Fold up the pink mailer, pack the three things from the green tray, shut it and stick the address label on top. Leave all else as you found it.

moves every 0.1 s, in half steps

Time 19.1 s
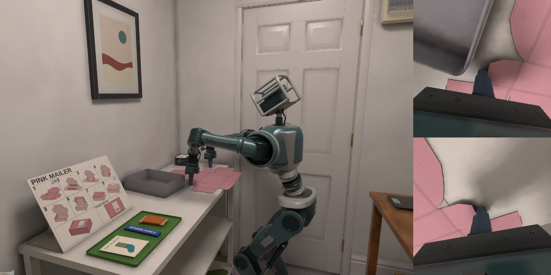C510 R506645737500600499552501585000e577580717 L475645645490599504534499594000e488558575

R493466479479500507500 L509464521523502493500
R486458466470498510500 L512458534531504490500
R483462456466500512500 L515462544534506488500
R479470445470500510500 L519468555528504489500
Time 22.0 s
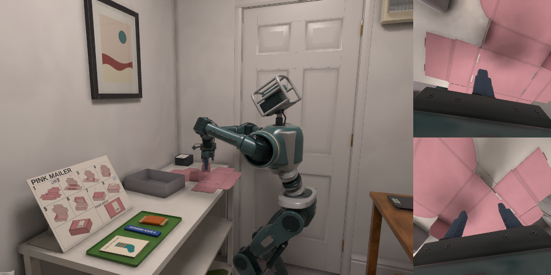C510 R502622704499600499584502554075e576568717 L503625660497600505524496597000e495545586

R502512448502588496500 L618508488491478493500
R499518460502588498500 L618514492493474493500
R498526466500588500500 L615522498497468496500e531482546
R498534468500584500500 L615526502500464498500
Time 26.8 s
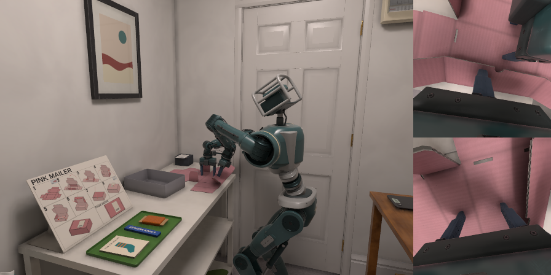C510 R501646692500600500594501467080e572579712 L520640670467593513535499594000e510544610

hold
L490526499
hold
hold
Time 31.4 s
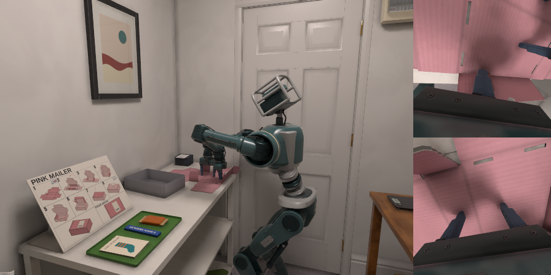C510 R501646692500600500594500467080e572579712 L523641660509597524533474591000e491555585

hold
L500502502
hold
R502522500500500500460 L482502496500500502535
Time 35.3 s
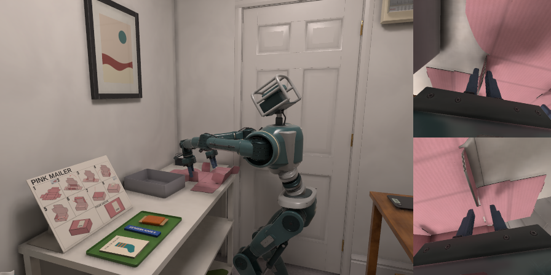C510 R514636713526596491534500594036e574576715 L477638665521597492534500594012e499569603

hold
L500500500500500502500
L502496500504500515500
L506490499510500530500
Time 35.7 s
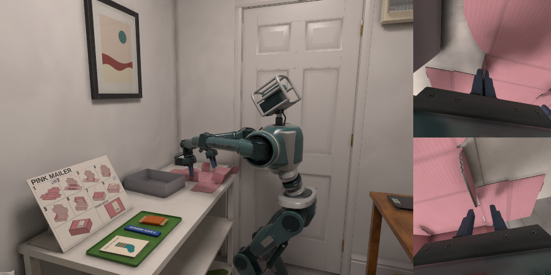C510 R514636713526596491534500594036e574576715 L477638665517598493534500594002e497567601

L511488495515500542500
L517486494516500548500e491418455
L521486495518500553500
L523488493519502555500e512432483
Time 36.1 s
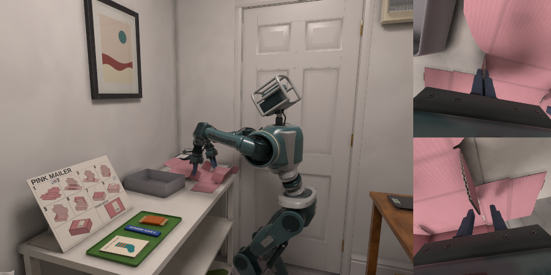C510 R514636713526596491534500594036e574576715 L481635663482598506533501594002e495550591

L525492491518502553500e509462491
L523494493516502546500e504490500
L516496498512502534500e503498506
L508498501506500519500
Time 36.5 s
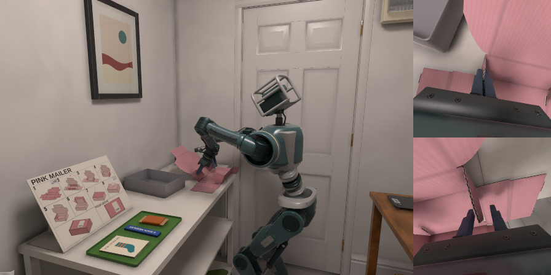C510 R514636713526596491534500594036e574576715 L485633662451585518535500594002e496546590

L502500500
L500500500502500502500
hold
hold
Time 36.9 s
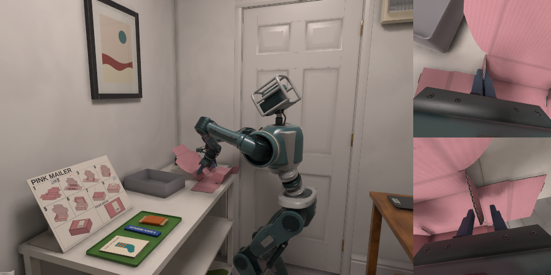C510 R514636713526596491534500594036e574576715 L486633662449584519535500594002e496545591

R500500500500500500465
R498500498500502500500
R494500497
R496500498
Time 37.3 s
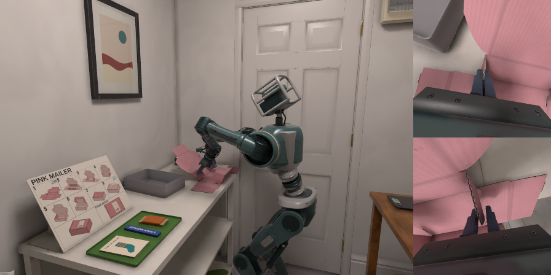C510 R514636713526596490535500594013e574576715 L486633662449584519535500594002e496545591

hold
hold
hold
hold
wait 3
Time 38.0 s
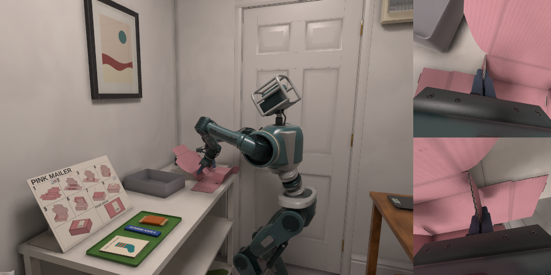C510 R513636712526596490534501594002e574576715 L486633662449584519535499594002e496545591

R513502496503502504500 L509500493501500506500
R524504489505502509500 L520500486503500510500
R532504484505502511500 L526500483503500512500
R534504482505504511500 L528500481503502512500
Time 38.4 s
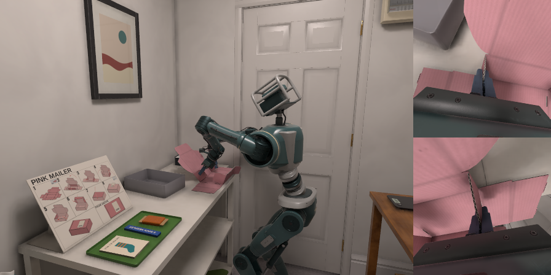C510 R518637710520598492535501594002e581576720 L490633659445581521536500593002e497544591

R532504484505504511500e547492530 L526500483503502510500
R526504487505502509500 L522500485503500508500
R515502492503502504500 L511500491
L502500496500500502500
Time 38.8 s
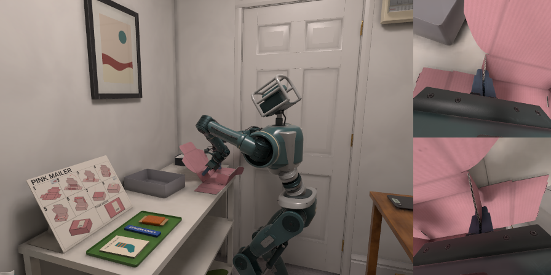C510 R523637707514599494537501593002e588575724 L494633656441577524537499593002e498544592

hold
hold
hold
B499503503
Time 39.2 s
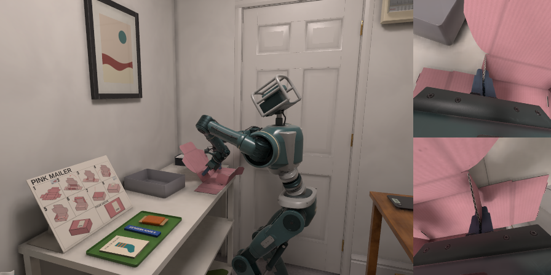C510 R523637706514599494537501593002e588575724 L494633656441577524537499593002e498543592

B496509509
B494517515
B492523520
B490527524
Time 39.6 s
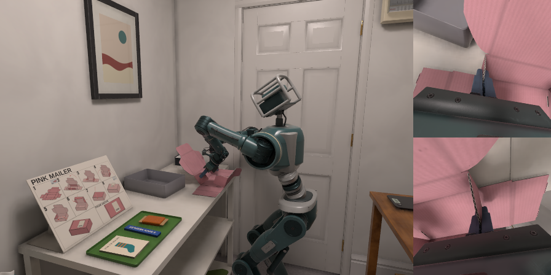C510 R516637694515599494532501595002e581575717 L490633642440577521533499594002e497543581

B488530528
B487532530
B488533530
L498500500 B488532529
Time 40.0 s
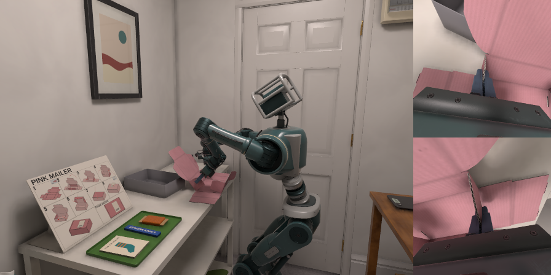C510 R505637671515599496523500597002e569575700 L484633617438577516524499597002e496543557

B489530527
B490526524
B492521519
B494515514
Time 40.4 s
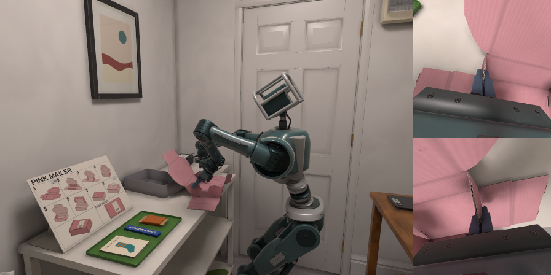C510 R498637652516599497517500599002e559575684 L481633597437577512517499598002e498544536

B497509508
hold
hold
hold
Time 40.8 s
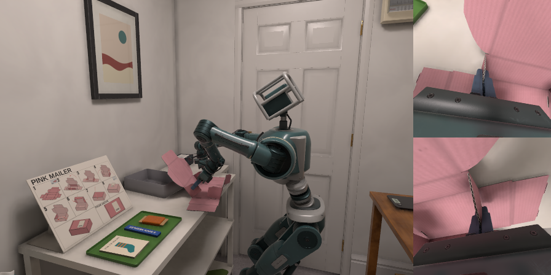C510 R498637650516599497516501599002e557575681 L480633595437577511516500599002e498544533

hold
hold
R499502494501506504500 L488500499500504502500
R497504488503512508500 L476502495500510504500
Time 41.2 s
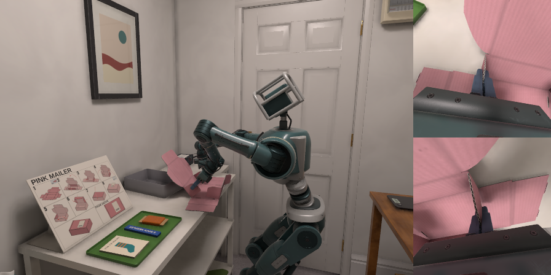C510 R498638649514599497519500598002e557575682 L479633595436576513519500598002e498544532

R496504481504516513500 L467502492500514502500e488512464
R494504481504518515500 L463502491500518502500e482524449
R492504483504518513500 L465502492500516498500e483528445
R492504485505514511500 L471502492499512496500e486528450
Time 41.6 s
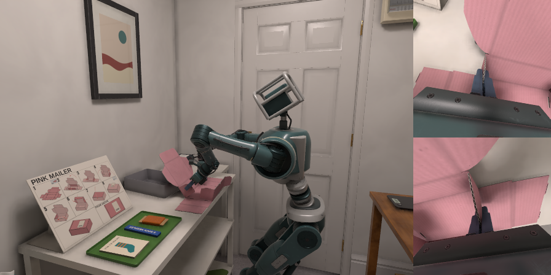C510 R497638645509599496531501595002e558576682 L471633594436573522532500595002e495548523

R495502491505508509500 L483502494499506496500
R496502500
L500502498
hold
L500502498497498494512
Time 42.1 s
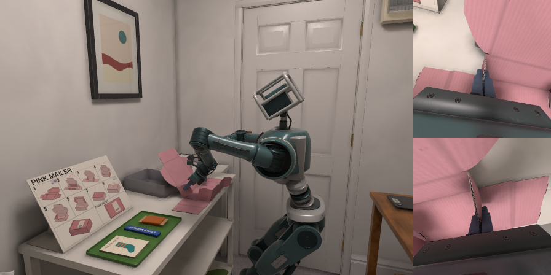C510 R496638644509600496533501594002e557576681 L470633594436573523534500594002e494550519

hold
L500500498499500496500
hold
L504498500
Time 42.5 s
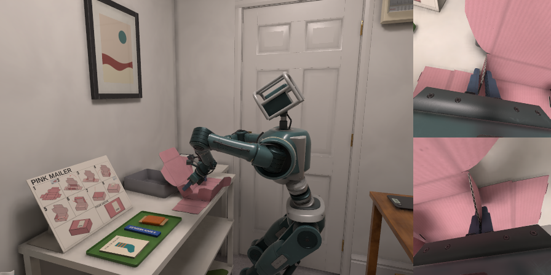C510 R496638644506600497534500594002e558576682 L470633593437574523534500594014e494550519

L517480496
L533462490
L538454485500500498500
R500500500501500504500 L535456476497500492500
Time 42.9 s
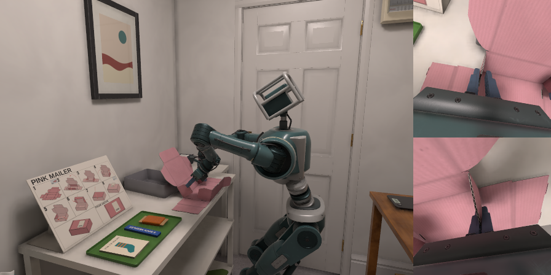C510 R496638644506600497534500594002e558576682 L475626591438575523534500594014e495545516

R504508500506500517500 L518468452489498474500
R506514499512500532500 L503482430483498456500
R508520497515500540500 L490492418483500445500
R506522497517500544500 L484500413483500445500
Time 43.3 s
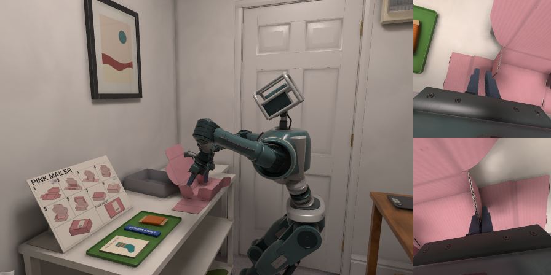C510 R497641644486599505534500594002e564576687 L477621577461591513533501594014e499540501

R504520499515500542500 L485522407486500452500
R502518498512500534500 L486544404489500462500
R500516498508500519500 L484558403490500470500
R500516500 L483562411491502477500e502556452
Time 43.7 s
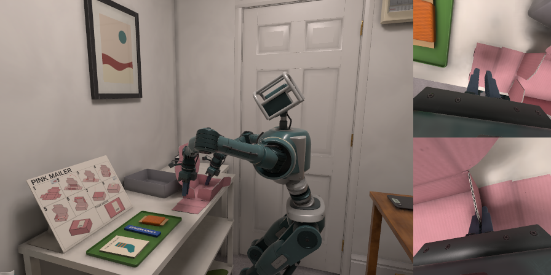C510 R498644644462591514534500594002e569579690 L473629557490599504533499594014e500548487

R500518500 L486562430492502483500
R500522500 L490560452495500489500
R500522502499498496500 L495556479497500494500
L498550498
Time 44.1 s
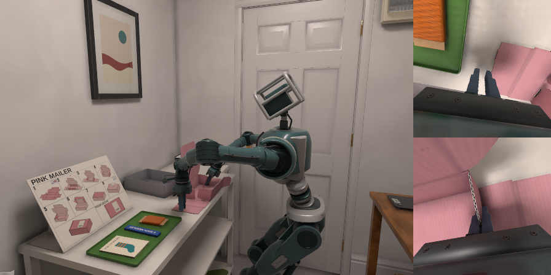C510 R498645644459590515534500594002e569580690 L471642546500600500534500594014e499557483

L500538504e494528503
L498524502e496528500
L498512500
hold
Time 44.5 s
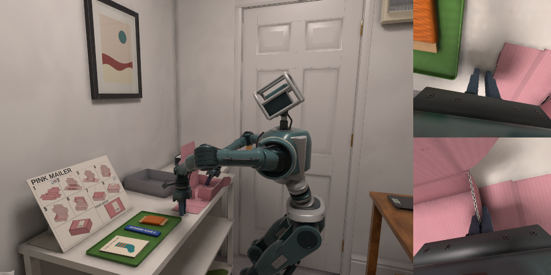C510 R498645644459590515534500594002e569580690 L471647546500600500534500594014e498562483

hold
L493502511
L490500519
L494500519
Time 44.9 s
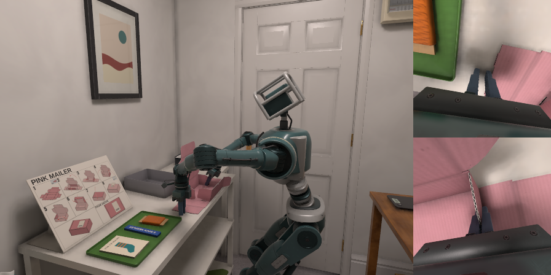C510 R498645644459590515534500594002e569580690 L470647548500600500534500594014e497562485

L500500514
L501492510
L501480510
L502466514
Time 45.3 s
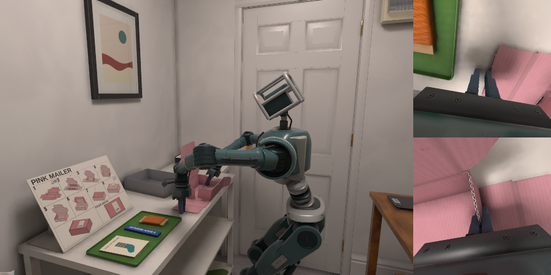C510 R498645644459590515534500594002e569580690 L470645549500600499533501594013e497561486

L504458521
L508454533
L511454540
L508470531
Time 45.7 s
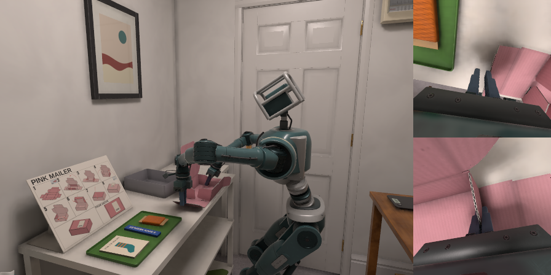C510 R498645644459590515535500594002e569580690 L472635553500600499533501594012e497557487

L504492519
hold
hold
L507504527521500493500
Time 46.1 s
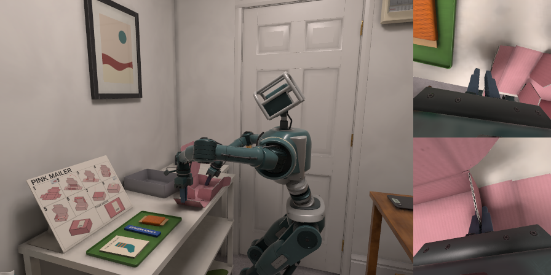C510 R498645644459590515535500594002e569580690 L472633554500600499534501594013e497556488

L512508546540500487500
L518518553559502479500
L513518542565502478500e523556440
L505530523550498484500e520550456
